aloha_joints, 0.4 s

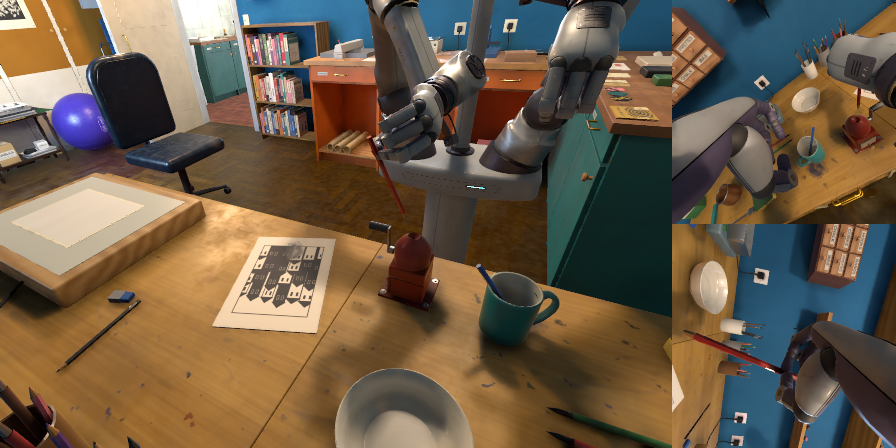R joints -30 41 111 -129 68 75, 637 -48 1047, 60 -70 -38, 80 55 24, 0, tips 16 41 114, 24 57 113, 6 32 79, -11 28 71. L joints -24 12 107 -48 41 49, 519 180 1079, 0 0 -100, -100 0 0, 6, tips 17 -31 113, 25 -71 114, 6 -36 98, -11 -30 88. Camera 1074 132 1240, -73 -41 -55, -46 89 -5
[-0.416, 0.208, 1.872, -0.840, 0.721, 0.856, 0.06, 0.017, -0.031, 0.113, 0.025, -0.071, 0.114, 0.006, -0.036, 0.098, -0.011, -0.030, 0.088, -0.531, 0.724, 1.943, -2.254, 1.182, 1.309, 0.00, 0.016, 0.041, 0.114, 0.024, 0.057, 0.113, 0.006, 0.032, 0.079, -0.011, 0.028, 0.071]

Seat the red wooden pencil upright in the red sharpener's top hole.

[-0.416, 0.208, 1.872, -0.841, 0.720, 0.857, 0.05, 0.017, -0.031, 0.113, 0.025, -0.071, 0.114, 0.005, -0.036, 0.098, -0.011, -0.030, 0.087, -0.570, 0.796, 2.026, -2.436, 1.377, 1.246, 0.00, 0.018, 0.050, 0.109, 0.023, 0.051, 0.110, 0.005, 0.032, 0.079, -0.011, 0.028, 0.072]
